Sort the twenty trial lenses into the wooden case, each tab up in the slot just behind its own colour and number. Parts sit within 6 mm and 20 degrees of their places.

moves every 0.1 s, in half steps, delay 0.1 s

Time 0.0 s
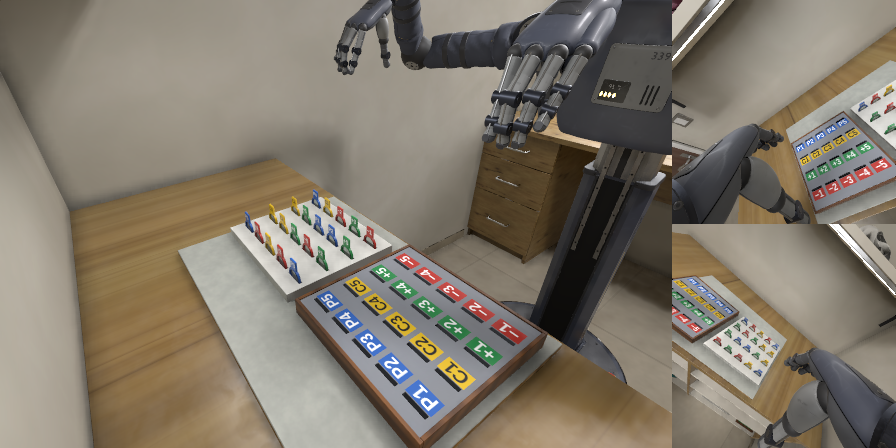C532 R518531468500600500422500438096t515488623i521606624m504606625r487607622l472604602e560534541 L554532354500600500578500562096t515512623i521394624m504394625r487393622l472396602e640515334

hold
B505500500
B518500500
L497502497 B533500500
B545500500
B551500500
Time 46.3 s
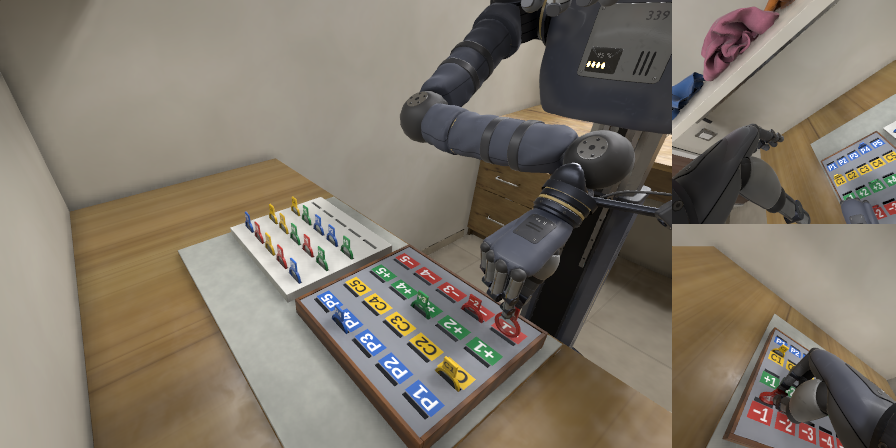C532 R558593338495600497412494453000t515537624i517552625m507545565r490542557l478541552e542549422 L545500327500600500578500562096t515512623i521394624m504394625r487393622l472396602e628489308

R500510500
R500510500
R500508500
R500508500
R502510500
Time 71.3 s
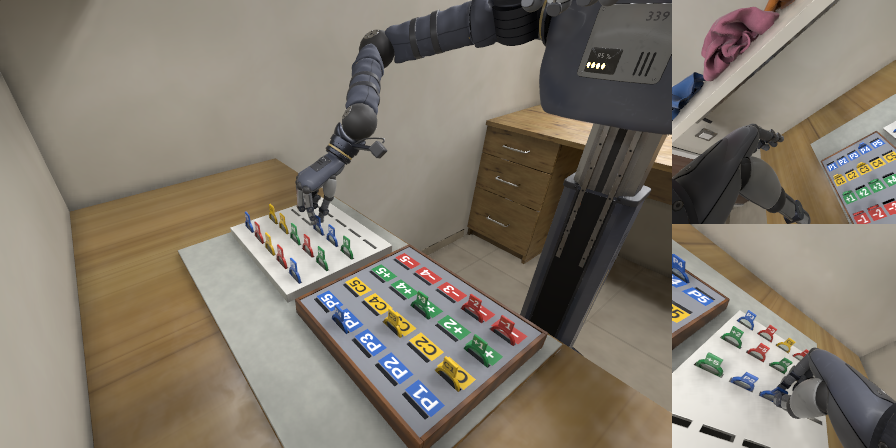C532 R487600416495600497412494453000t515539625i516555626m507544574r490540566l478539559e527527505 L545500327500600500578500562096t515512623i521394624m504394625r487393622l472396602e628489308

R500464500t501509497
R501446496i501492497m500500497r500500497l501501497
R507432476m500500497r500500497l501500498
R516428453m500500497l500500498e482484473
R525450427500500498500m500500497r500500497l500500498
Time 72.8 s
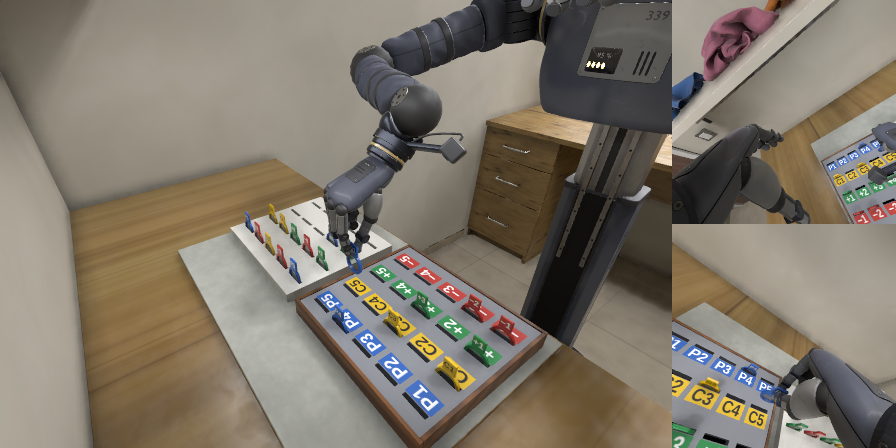C532 R507582356496600497412495453000t515540624i516554626m507544565r490542558l478541552e520532450 L545500327500600500578500562096t515512623i521394624m504394625r487393622l472396602e628489308

R532498401e530502401
R532498401e536498402
R534500403e543496407
R534500403e553494405
R532500403498500502500e561492405
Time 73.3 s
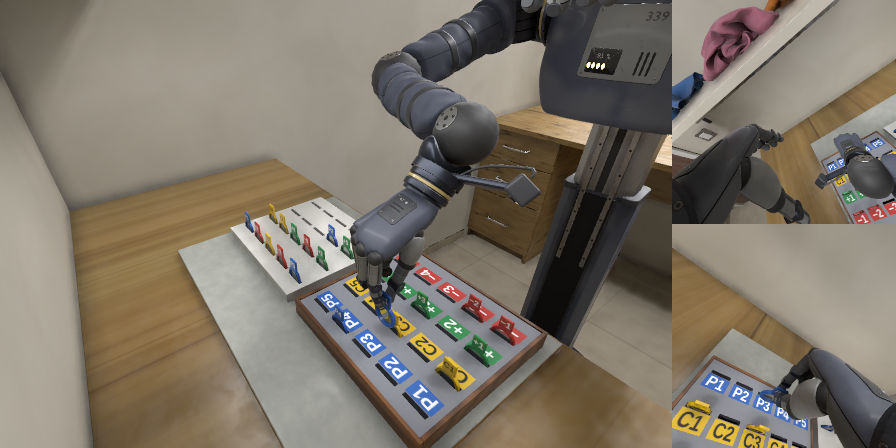C532 R515582329496600497412495453000t515540624i516554626m507544565r490542558l478541552e532532423 L545500327500600500578500562096t515512623i521394624m504394625r487393622l472396602e628489308

R530512412e563488415
R525526427e561484423
R513534454
R504538481
R501532496
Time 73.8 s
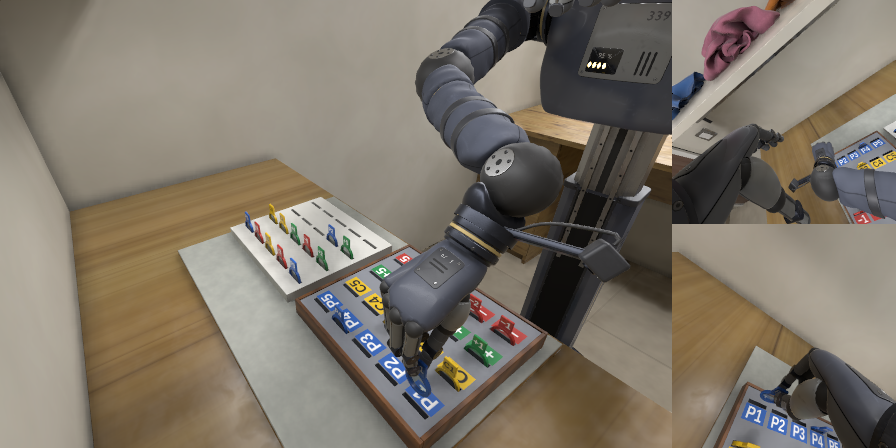C532 R521589312495600497412494453000t515540624i516554626m507544565r490542558l478541552e546531406 L546500327500600500578500562096t515512623i521394624m504394625r487393622l472396602e628489308

R500520500
R500512502
R500506500
hold
hold
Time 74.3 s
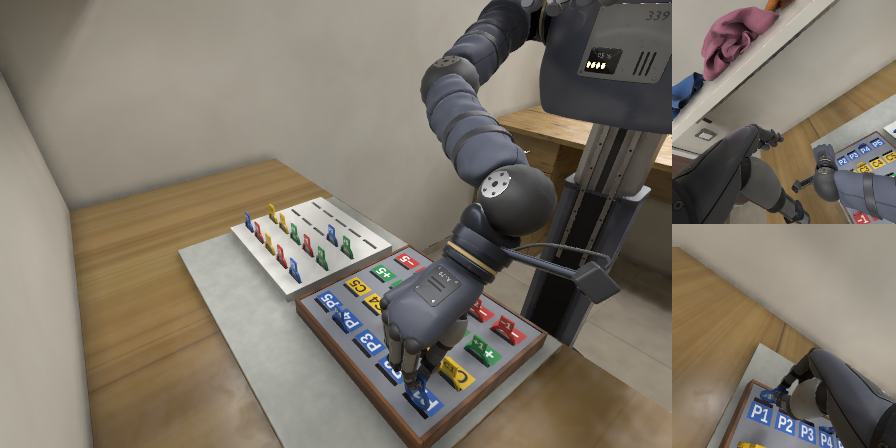C532 R521592312495600497412494453000t515540624i516554626m507544565r490542558l478541552e547532406 L545500327500600500578500562096t515512623i521394624m504394625r487393622l472396602e628489308

hold
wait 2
R500502502
R501504506
R502508508
R501510504
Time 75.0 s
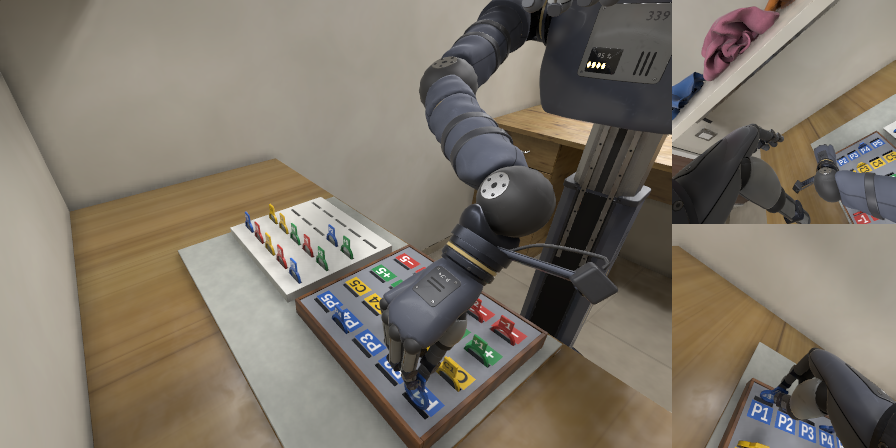C532 R521593313495600497412494453000t515540624i516554626m507544565r490542558l478541552e546533407 L545500327500600500578500562096t515512623i521394624m504394625r487393622l472396602e628489308

R500510500
R502510500
R502510500
R502510500
R500510500
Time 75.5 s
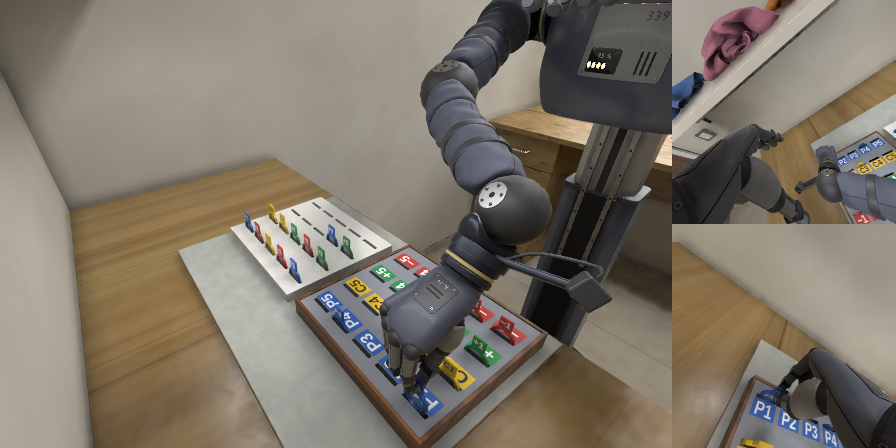C532 R521596313495600497412494453000t515540624i516554626m507544565r490542558l478541552e548534406 L545500327500600500578500562096t515512623i521394624m504394625r487393622l472396602e628489308

R500510502
R500510502
R500510500
R500508500
hold
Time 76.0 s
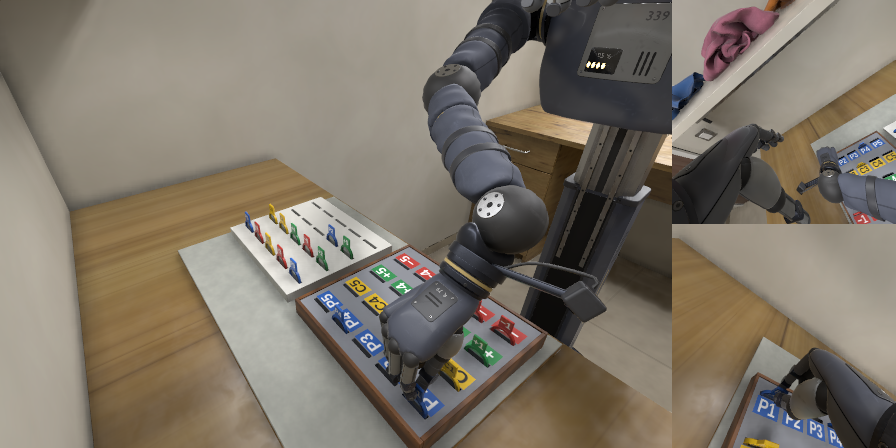C532 R521599313495600497412494453000t515540624i516554626m507544565r490542558l478541552e549535406 L545500327500600500578500562096t515512623i521394624m504394625r487393622l472396602e628489308

hold
Rt502507498r499501499
hold
R498500500t501504499i501496499
R498500498t499500500i500501500r501499501
Rt500499500i500502500
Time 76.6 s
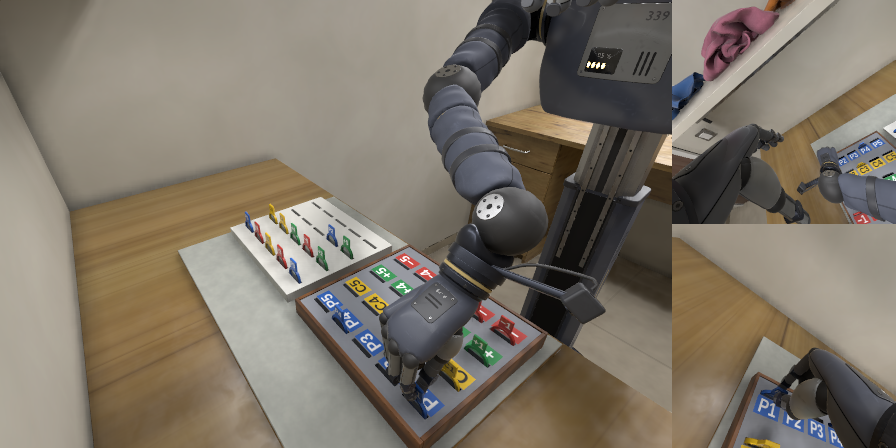C532 R521599313495600497412494453000t515540625i516555626m507544565r490542557l478541552e549535406 L545500327500600500578500562096t515512623i521394624m504394625r487393622l472396602e628489308

Rt500497500i500503500
R502496502t500496500i499503500
R502494502t500492500i499507500m500500502r500500502l500500501
R498482502m500501504r499500503l501498503
R498464502m500500504r499500504l501498505
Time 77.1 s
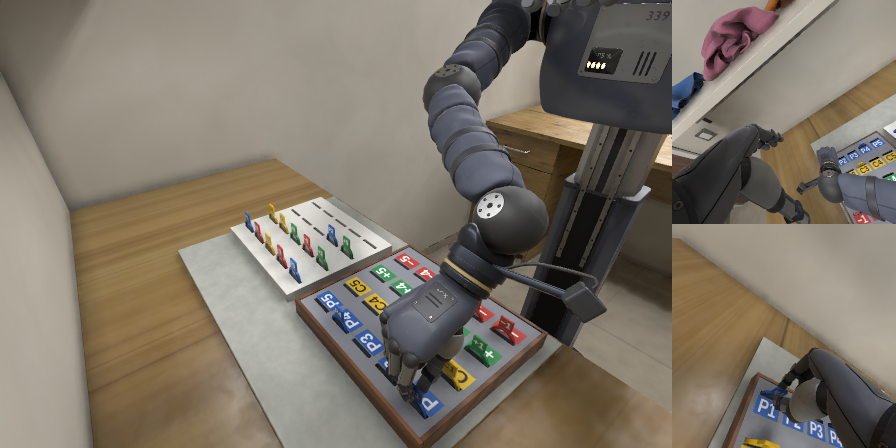C532 R521598313495600497412494453004t515533625i516560626m507544566r491541559l478541552e548535406 L545500327500600500578500562096t515512623i521394624m504394625r487393622l472396602e628489308

R494456522m499501504r499500504l500499504e460480525
R485462554m499500502l500500503e434484555
R477476581m500500502r500500502l500500503e425494580
R472490596m500500502r500500502l500500502e430502591
R471498601m500500502e439504595
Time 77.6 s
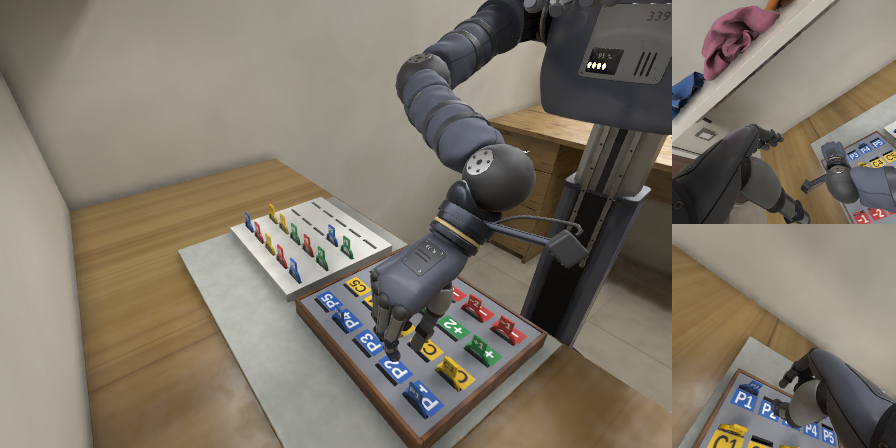C532 R517589326494600496412493453009t515530625i515564626m506545571r490541564l479539558e532532423 L545500327500600500578500562096t515512623i521394624m504394625r487393622l472396602e628489308

R473500600m500500502l500500501e447502595
R475502600r500499501e455500596
R473502600
R473500600m500499501l501500500
R473500600
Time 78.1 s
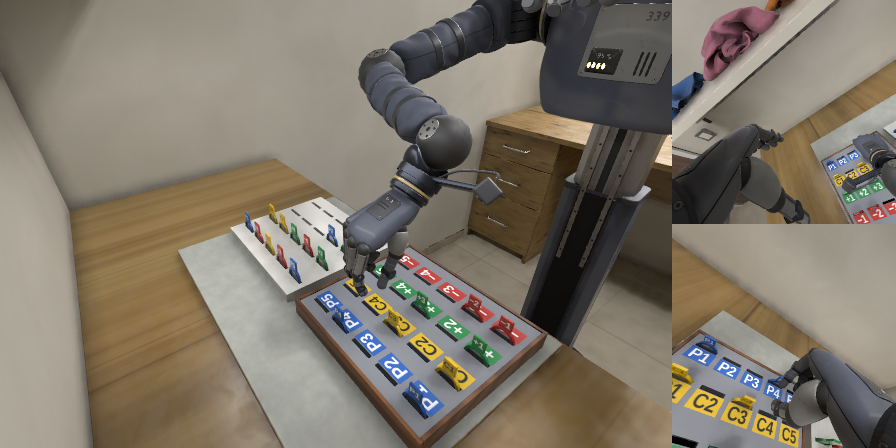C532 R510588353494600496412493453009t515530625i515564626m506545573r490540566l478539559e520532450 L545500327500600500578500562096t515512623i521394624m504394625r487393622l472396602e628489308

R473502600m500499501e482488598
R472502598e488482597
R472500598
R472500598
R472502598
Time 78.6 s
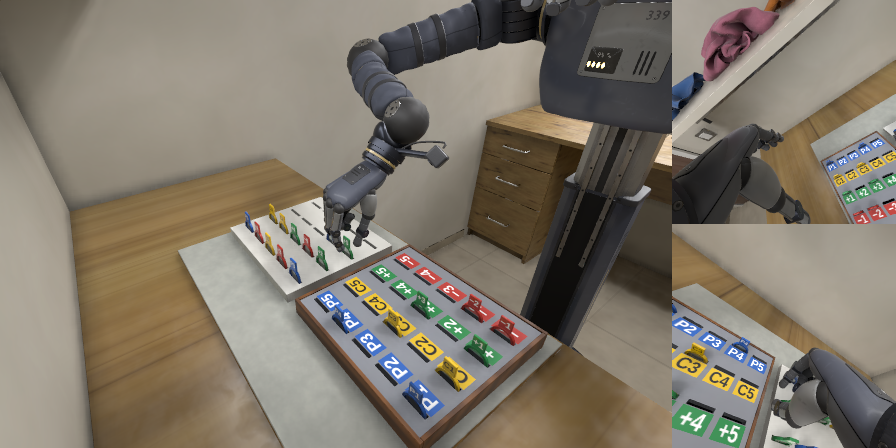C532 R502589381494600496412493453008t515530625i515564626m506543574r490540566l479539559e518529477 L545500327500600500578500562096t515512623i521394624m504394625r487393622l472396602e628489308

R472504598
R476510587
R480518570e515484560
R487522544
R494522518
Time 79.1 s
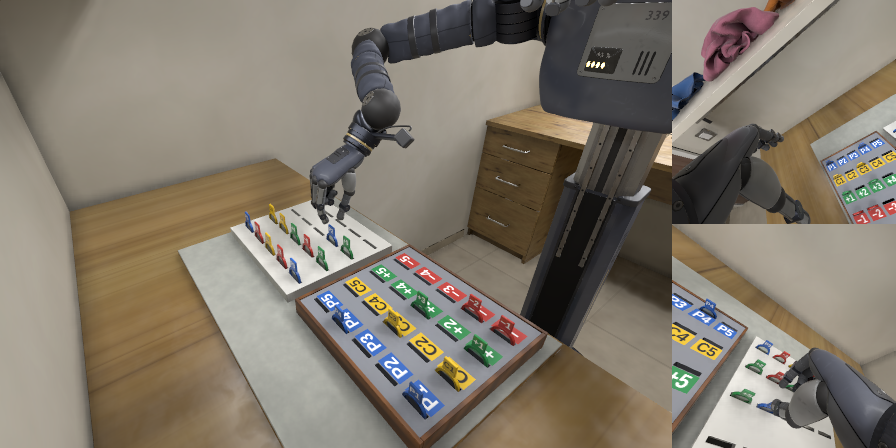C532 R495592404494600496412493453008t515530625i515564626m506543574r490540566l479539559e522525497 L545500327500600500578500562096t515512623i521394624m504394625r487393622l472396602e628489308

R499518504
R500510500
R500504500
hold
hold
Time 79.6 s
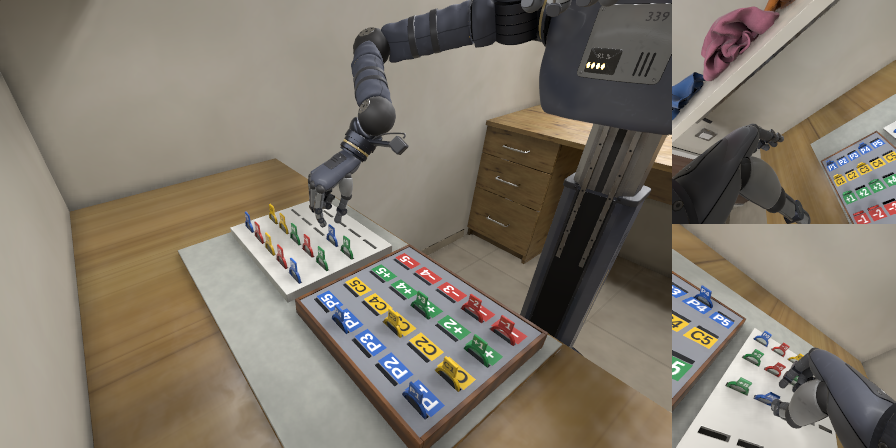C532 R495595405495600497412494453008t515530625i515564626m506543574r490540566l479539559e523526497 L545500327500600500578500562096t515512623i521394624m504394625r487393622l472396602e628489308

hold
R500512498t500505500i500495500
R500524498t500506500i500494500
R500524500t500506500i500494500
R500518500t500506500i501493500
R500512500t500505500i501494500
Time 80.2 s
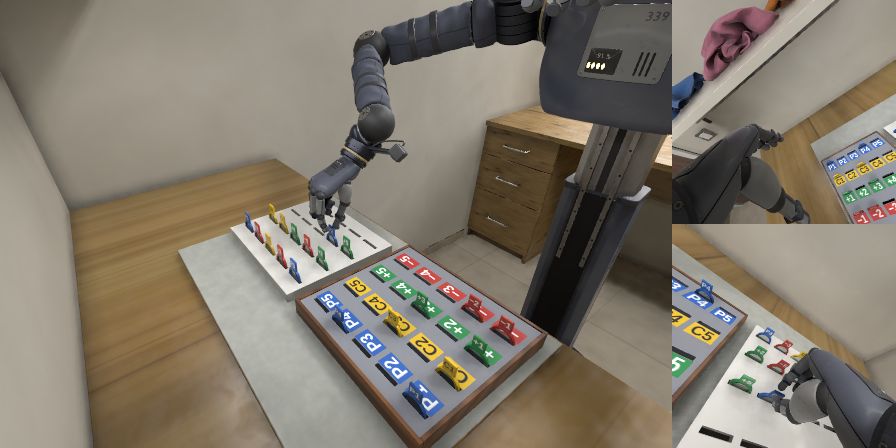C532 R495599405495600497412494453000t515536625i516558626m506543574r490540566l479539559e523528496 L545500327500600500578500562096t515512623i521394624m504394625r487393622l472396602e628489308

R500506500t500505499i501493499
Rt500503499i500496499
Rt501507497i501492497m500500498r500500498l500500499
R500492500t501508497m500500497r500500497l500500497
R500482500t501509497i502491497m500500497
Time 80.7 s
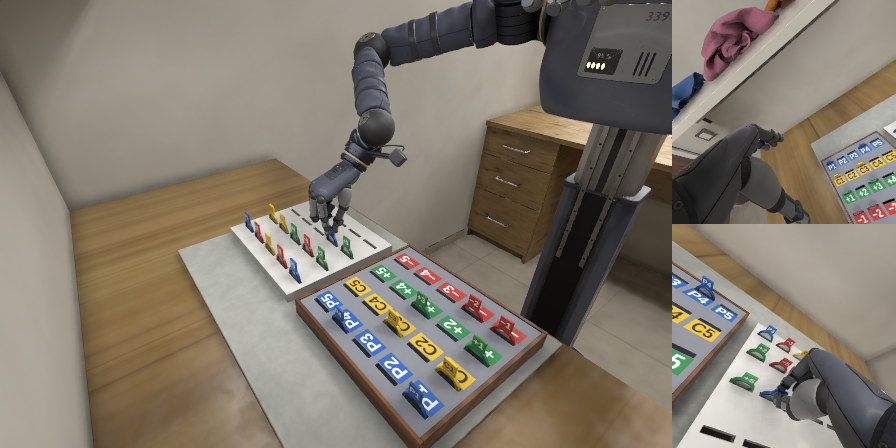C532 R495600405495600497412494453000t515539624i516554626m506543573r490540565l479539559e523528496 L545500327500600500578500562096t515512623i521394624m504394625r487393622l472396602e628489308

R500464500m500500497r500500497l501500497
R503448495t501508498m500500497r500500497l501501498
R507432478i501491497m500500497l501501498e489472488
R510428453m500500497r500500497l500500498e482478465
R517448427e478494437
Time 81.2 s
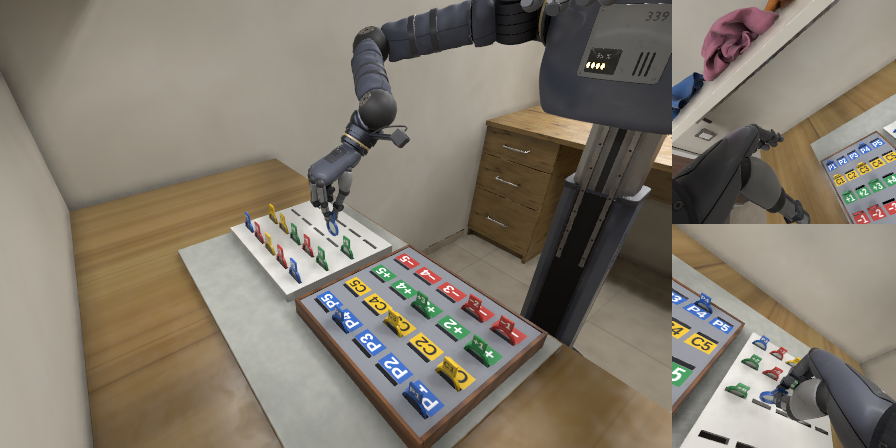C532 R496587402494600496412493453000t515539625i517554626m507544568r490540561l479540555e521523493 L545500328500600500578500562096t515512623i521394624m504394625r487393622l472396602e628489308

R521476409m500500497r500501498l500501498
R521490399
R521496399
R523500401m500501499r500501499
R523500401e502508397
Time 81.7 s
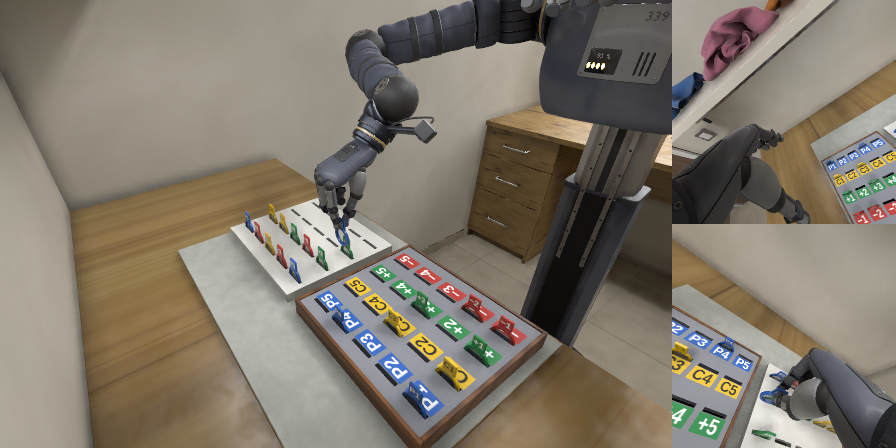C532 R501582376495600497412494453000t515539625i516554626m507544565r490541558l479541553e517527467 L545500327500600500578500562096t515512623i521394624m504394625r487393622l472396602e628489308

R523498401e509504398
R523498401e517506398
R523500399e523504401
R523500401
R523500401
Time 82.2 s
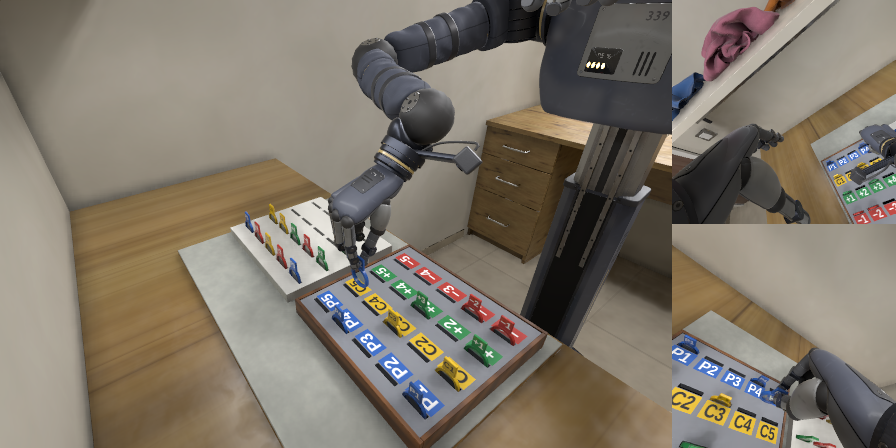C532 R508582348495600497412494453000t515539625i516554626m507545564r490542558l479541552e522528439 L545500327500600500578500562096t515512623i521394624m504394625r487393622l472396602e628489308

R524502403
R522512411
R517524427
R511536455e535508454
R504540481
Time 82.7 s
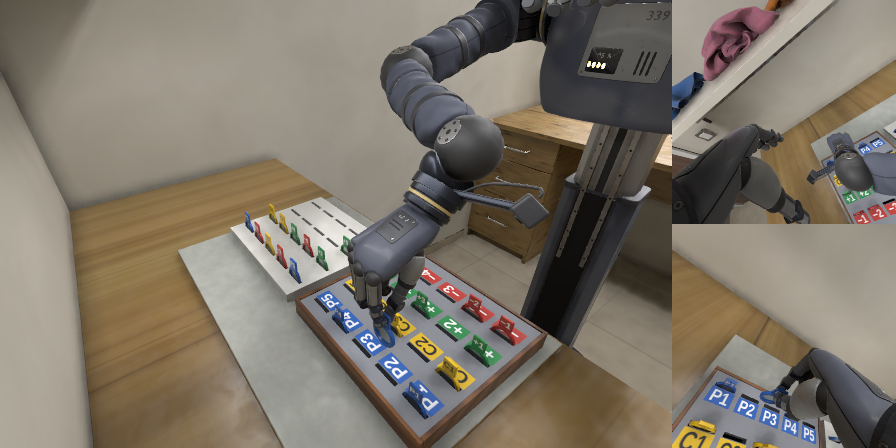C532 R513585324495600497412494453000t515539625i516554626m507545564r490542558l479541552e535530418 L545500327500600500578500562096t515512623i521394624m504394625r487393622l472396602e628489308

R497532497
R498522502
R498510502
R500506500
hold
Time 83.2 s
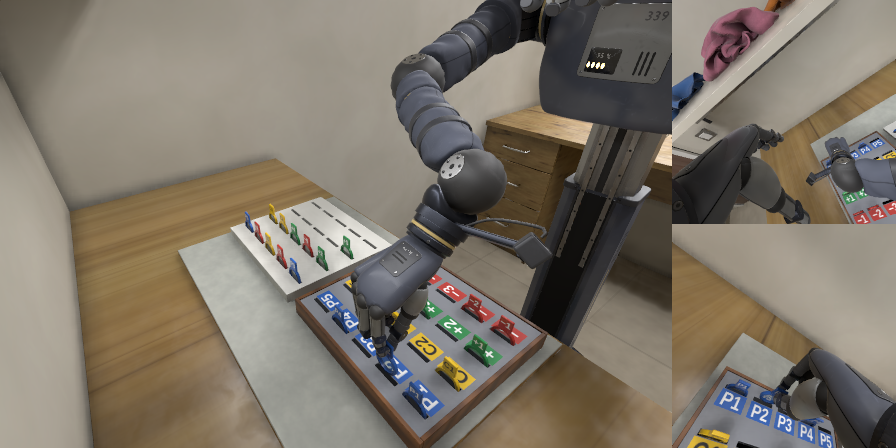C532 R513592323495600497412494453000t515539625i516554626m507545564r490542558l479541552e536532417 L545500327500600500578500562096t515512623i521394624m504394625r487393622l472396602e628489308

hold
hold
R500500502
R502504502
R503508503
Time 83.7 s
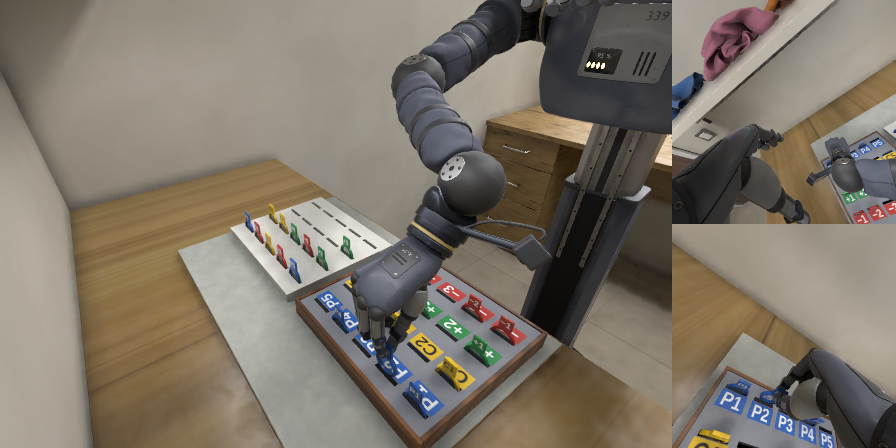C532 R513593323495600497412494453000t515539625i516554626m507545564r490542558l479541552e536533417 L545500327500600500578500562096t515512623i521394624m504394625r487393622l472396602e628489308

R502510502t502508497i501492497r500501499
R500510502498500502500
R500510500
R500512500
R502512500
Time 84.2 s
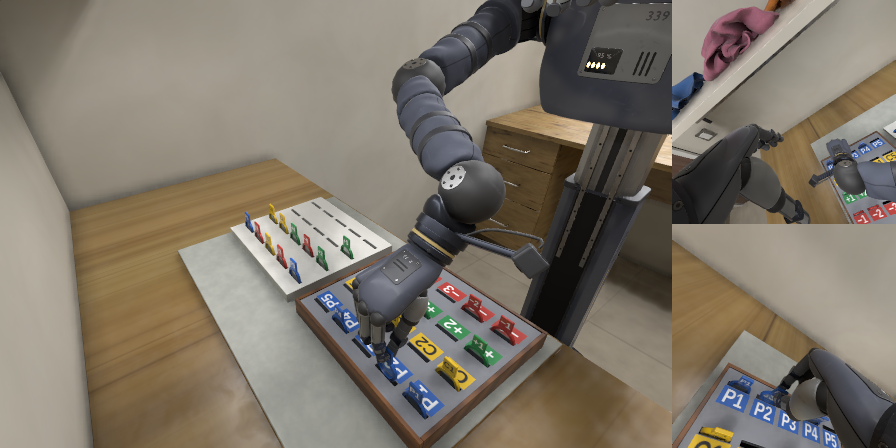C532 R514596324494600496412493453000t515539624i516554626m507545564r490542557l479541552e537534417 L545500327500600500578500562096t515512623i521394624m504394625r487393622l472396602e628489308

R500510500
R500510500
R500512502
R500510502
hold
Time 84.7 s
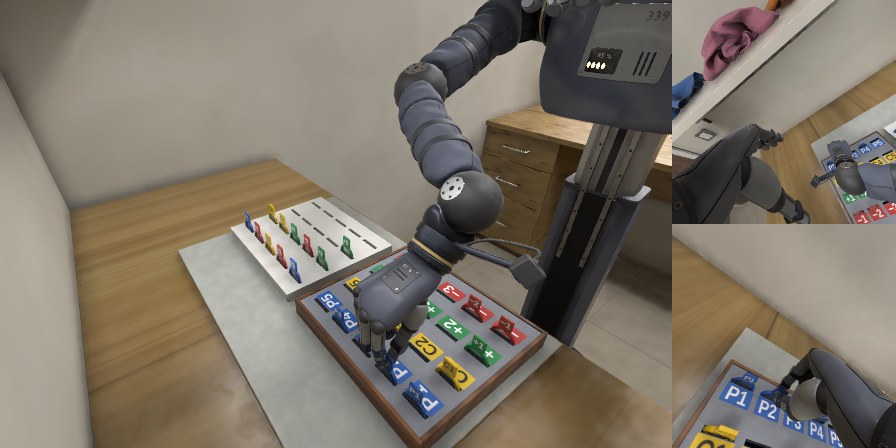C532 R514599324494600496412493453000t515539624i516554626m507545564r490542557l479541552e538536417 L545500327500600500578500562096t515512623i521394624m504394625r487393622l472396602e628489308

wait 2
Rt501504499i501495499
Rt500501500i500499500
Rt500499500i500501500
R500498500t500497500i500503500
R500494500t500496499i499504499
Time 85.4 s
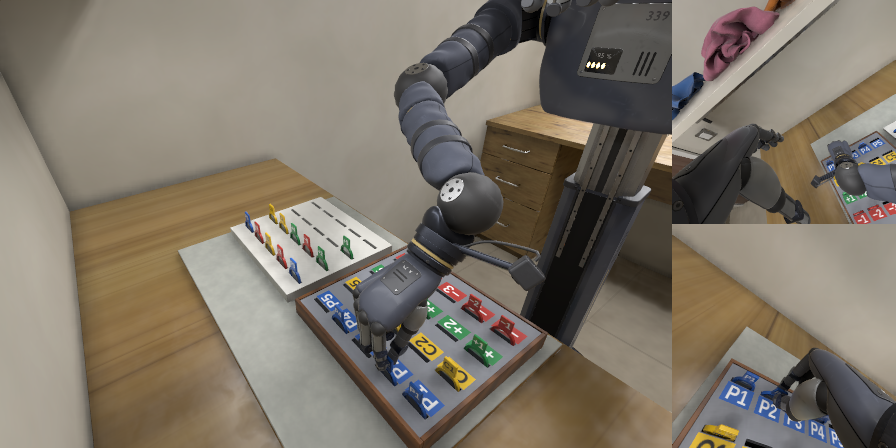C532 R514599324494600496412493453000t515538625i516555626m507545564r490542557l479541552e538536417 L545500327500600500578500562096t515512623i521394624m504394625r487393622l472396602e628489308

R500490500t500493500i499508499m500500502r500499502l500499501
R500474502m500498504r500499504l500498503
R498460511m500498505l501497503
R494460538m500500502l500499505e461480539
R491468570m500500502r500500502e448484564
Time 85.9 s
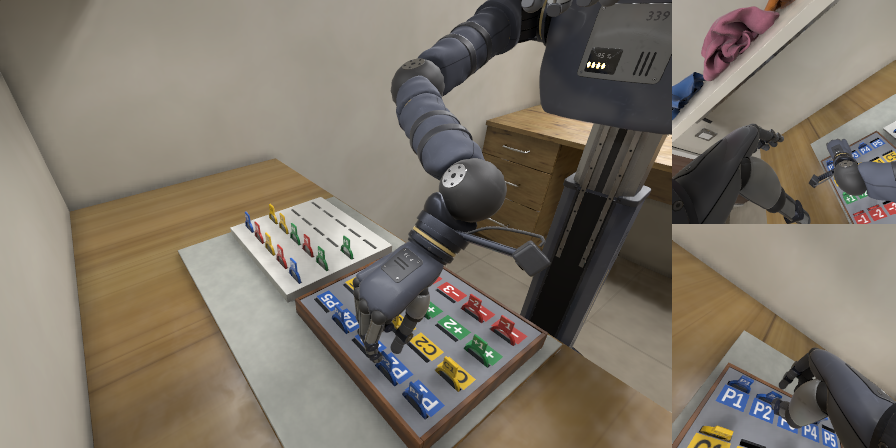C532 R514592325494600496412492453007t515531624i515563625m507543569r490541561l479538555e533533421 L545500327500600500578500562096t515512623i521394624m504394625r487393622l472396602e628489308

R485482589m500500502e447492585
R483494600502500498500m500500502r500500502l501500502e452498592
R485500601m500500502r500500502l501500501e460498597
R485500599m500500502e467498595
R485502599r500500502e474496598
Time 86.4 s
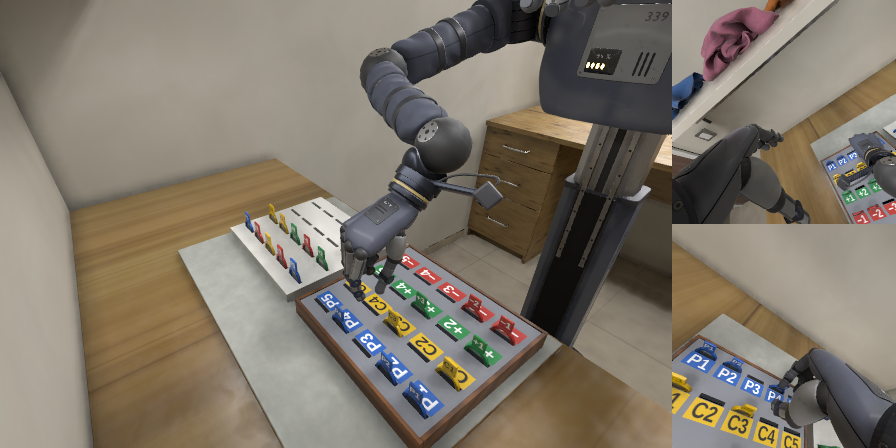C532 R509588350494600496412493453008t515530624i515563625m507543571r490541564l479539559e521531446 L545500327500600500578500562096t515512623i521394624m504394625r487393622l472396602e628489308

R485502599m499500502e480494598
R485502599r500499501e486490597
R485502599m500501502r500499501e493488598
R485504599m500501501e499486598
R486506595
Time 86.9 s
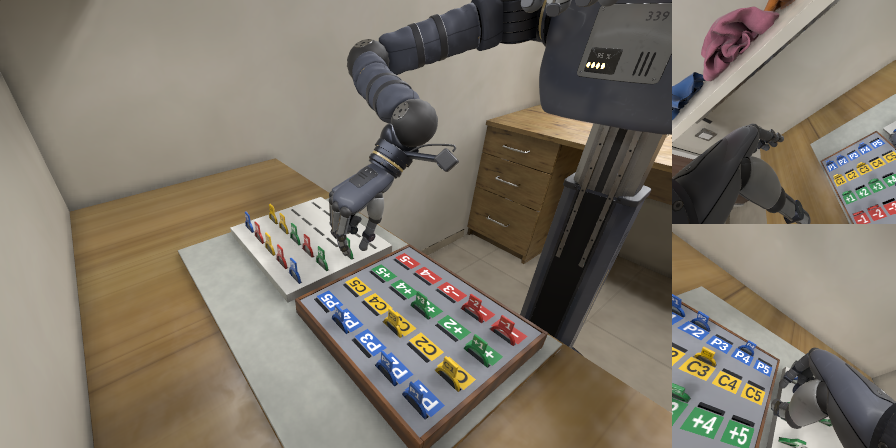C532 R505589378494600496412493453008t515530624i515563625m506543574r490540566l479539559e518529474 L545500327500600500578500562096t515512623i521394624m504394625r487393622l472396602e628489308

R488514578502500498500
R490520557
R495522532
R498520511
R500514500
